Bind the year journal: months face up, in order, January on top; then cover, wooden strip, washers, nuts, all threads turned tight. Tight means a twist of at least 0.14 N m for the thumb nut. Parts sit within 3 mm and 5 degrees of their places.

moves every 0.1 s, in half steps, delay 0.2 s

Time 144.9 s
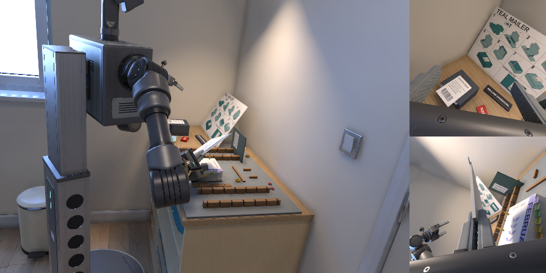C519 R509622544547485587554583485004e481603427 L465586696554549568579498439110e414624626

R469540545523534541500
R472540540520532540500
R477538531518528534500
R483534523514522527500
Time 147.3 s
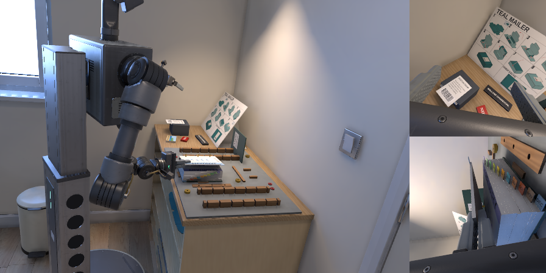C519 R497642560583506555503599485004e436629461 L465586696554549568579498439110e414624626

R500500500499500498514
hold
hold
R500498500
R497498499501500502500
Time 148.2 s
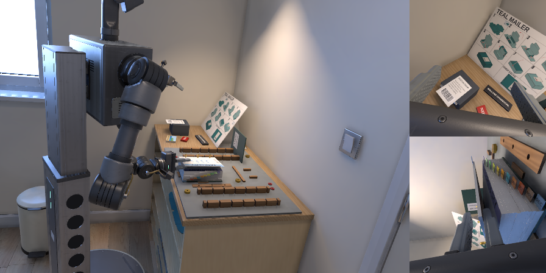C519 R497643560583507555502599484018e436628460 L465586696554549568579498439110e414624626

R456494471e479482471
R461488473499498498500
R483478487495490491500
R508470504490482482500
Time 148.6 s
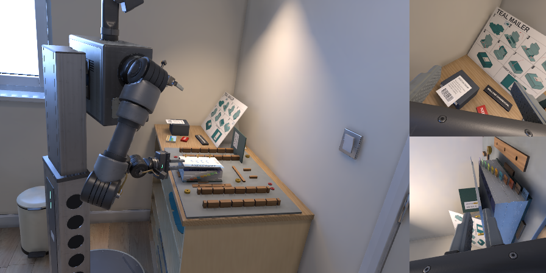C519 R489642555583511555499598482018e431625455 L465586696554549568579498439110e414624626

R535464522486474473500
R554462534482468468500
R570462543479464465500
R579464551478462461500
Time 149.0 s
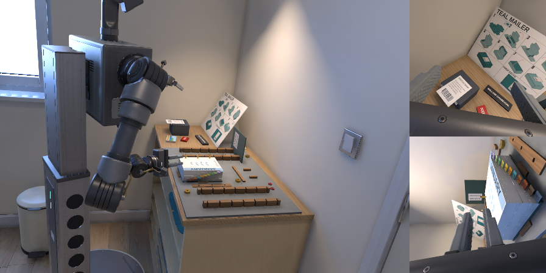C519 R490636555576505564514596476018e440624449 L464586696554549568579498439110e414624626

R588468558479458459500
R597474564478458457500
R602482566478458457500
R605488569477458457500
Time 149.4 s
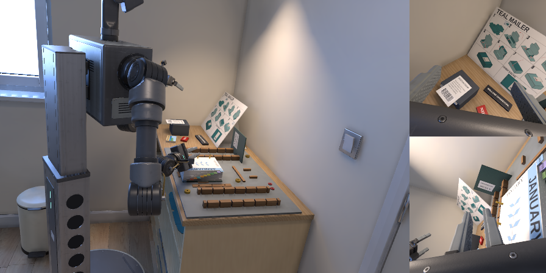C519 R506628566556497583548583471018e472622447 L464586696554549568579498439110e414624626

R606492571477458457500
R608494572476458455500
R606498573475458458500
R602504572473460459500
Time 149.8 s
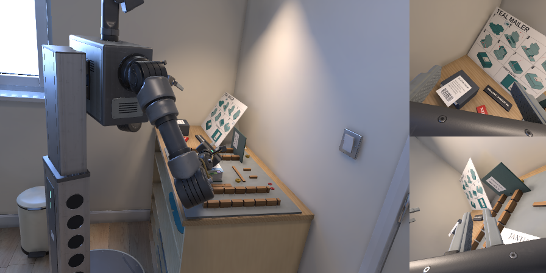C519 R528625581527498596579558479018e505611453 L465586696554549568579498439110e414624626

R595506571473460461500
R588508571476460462500
R580510570477464464500
R567512570478470467500
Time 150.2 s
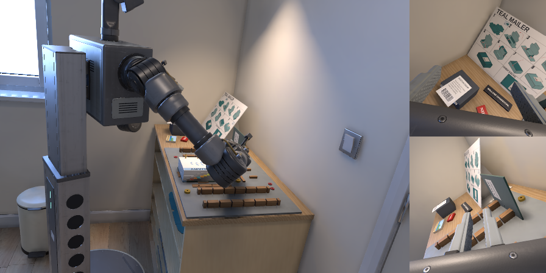C519 R550626596499512599596527498018e528599470 L465586696554549568579498439110e414624626

R554512570480474473500
R538516567484480478500
R516518562492490488500
R495520559
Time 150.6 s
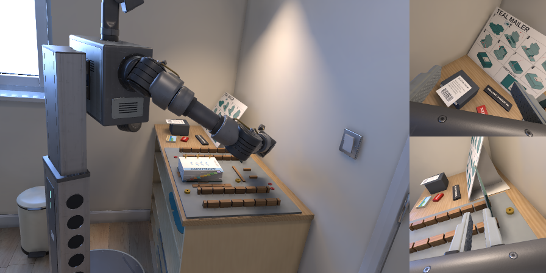C519 R565628611480529594598505519018e540586497 L465586696554549568579498439110e414624626

R489520548
R492514537
R496508518
hold
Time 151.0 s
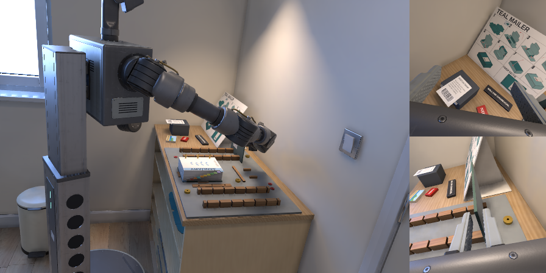C519 R566632624477534591597500524018e539583515 L465586696554549568579498439110e414624626

R500500500499500498500
hold
hold
R500500500500500500482
